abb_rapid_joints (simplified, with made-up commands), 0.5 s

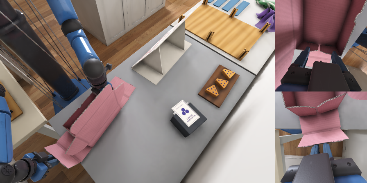R joints 22 18 81 17 -106 -112, 506 -327 58, -1 30 -95, 100 5 0, 17. L joints -25 16 89 0 -106 -63, 488 25 81, -1 0 -100, -100 -4 1, 75. Torso joints 747. Base. Camera 814 -146 748, -27 38 -89, 81 59 0
T_ROB_R: MoveAbsJ [22.5,18.1,80.7,16.5,-105.8,-111.5], v10, fine, tool0;
T_ROB_R: g_MoveTo 17.0;
T_ROB_L: MoveAbsJ [-24.9,16.5,89.0,0.2,-106.0,-62.7], v10, fine, tool0;
T_ROB_L: g_MoveTo 75.3;
Set_torso [746.9];
Set_base [0.0,0.0,0.0];

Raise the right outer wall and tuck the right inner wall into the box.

T_ROB_R: MoveAbsJ [20.0,17.3,80.4,16.5,-104.2,-109.4], v50, fine, tool0;
T_ROB_R: g_MoveTo 64.9;
T_ROB_L: MoveAbsJ [-24.8,16.0,87.2,0.1,-103.3,-62.7], v20, fine, tool0;
T_ROB_L: g_MoveTo 75.7;
Set_torso [745.9];
Set_base [0.0,0.1,0.0];
